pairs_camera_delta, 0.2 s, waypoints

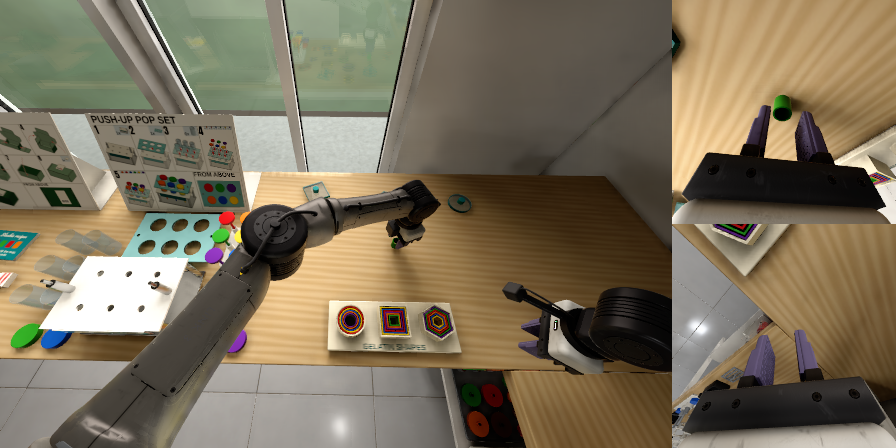R 382 224 432, 0 54 84, 52 -72 46, 28. L 184 41 658, 0 54 84, 36 78 -50, 33. Base. Camera 627, 0 -54 -84

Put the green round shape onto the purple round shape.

L: position x=+0 y=-1 z=+4 | base forward=+0 left=+0 turn_left=+0.0
